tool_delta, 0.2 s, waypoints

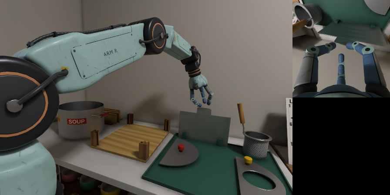R 302 159 791, 39 92 4, -54 20 82, 32, tips 0 -24 146, 20 12 146, -21 12 146. Base. Camera 1200, 0 17 98, 100 -3 0

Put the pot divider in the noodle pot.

R508502520500500500501t500500499i500500500m500500500 B499500500
